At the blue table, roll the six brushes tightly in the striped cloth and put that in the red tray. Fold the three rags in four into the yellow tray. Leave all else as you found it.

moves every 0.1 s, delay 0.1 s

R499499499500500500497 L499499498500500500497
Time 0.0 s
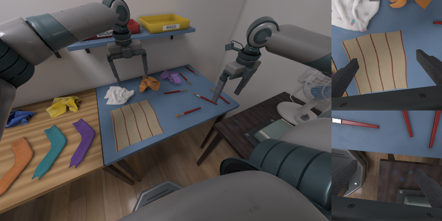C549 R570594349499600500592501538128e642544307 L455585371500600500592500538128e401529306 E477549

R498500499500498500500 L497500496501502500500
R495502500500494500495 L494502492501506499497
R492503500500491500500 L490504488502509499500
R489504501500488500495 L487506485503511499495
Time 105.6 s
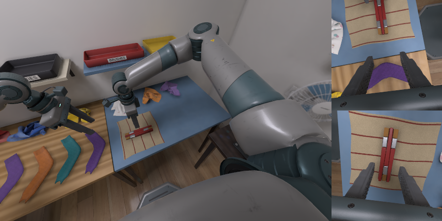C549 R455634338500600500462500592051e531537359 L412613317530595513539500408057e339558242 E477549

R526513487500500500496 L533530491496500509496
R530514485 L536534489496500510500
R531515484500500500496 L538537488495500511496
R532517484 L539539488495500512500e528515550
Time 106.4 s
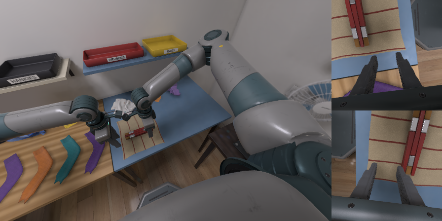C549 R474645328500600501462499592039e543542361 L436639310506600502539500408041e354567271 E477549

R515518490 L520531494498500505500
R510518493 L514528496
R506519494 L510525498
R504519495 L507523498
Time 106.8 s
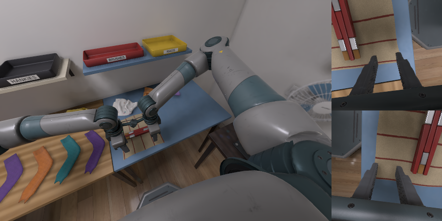C549 R480652325500600501462499592039e546547361 L443651308500600500539500408041e363575280 E477549

R503519496 L506521499
R503517497 L505518499
R502513498e498508500 L504514499
R501508498 L503508499
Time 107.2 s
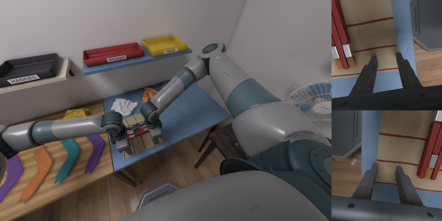C549 R481659323500600500462500592039e546553361 L445658308500600500539500408041e366581281 E477549

L501503499
hold
hold
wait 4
R499499500
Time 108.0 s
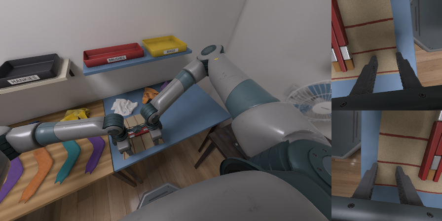C549 R481661323500600501462500592039e545555361 L446660308500600500539500408041e366583281 E477549

hold
hold
hold
R501501499 L500501499
R501502498 L500503499
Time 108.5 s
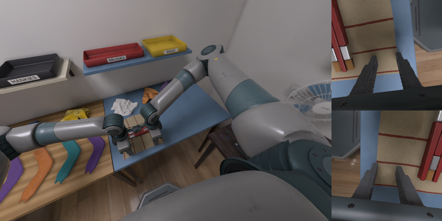C549 R480660324500600501462499592039e545555361 L446660308500600500539500408041e366583281 E477549

R501504498 L500505499
R500505499 L500505499
R500505499 L500505499
R500504499 L500504499
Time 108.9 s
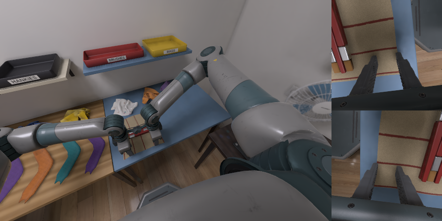C549 R481662323500600501462500592039e545556361 L445662308500600500539500408041e366584280 E477549

hold
hold
R501500499
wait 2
L501500499
R500500499500500500496 L501500500500500500494
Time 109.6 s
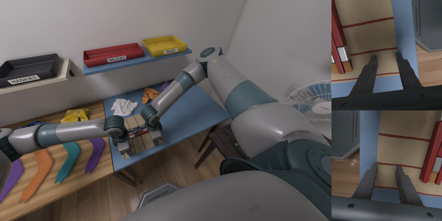C549 R481663323500600500462500592039e545557361 L445663308500600500539500408041e366584280 E477549

R500500500 L500500500
R500500501500500500493 L500500501500500500490
R499500502 L499500502
R499500503500500500495 L499500503501500500493
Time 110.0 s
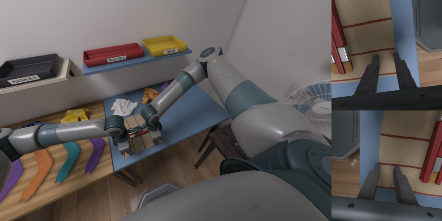C549 R480663324500600500462500592030e545557361 L445663308500600500539500408031e367584280 E477549

R499500503 L499500503
R499500503500500500495 L499500503500500500496
R499500503 L499500502
R499500503501500500494 L499500502500500500494
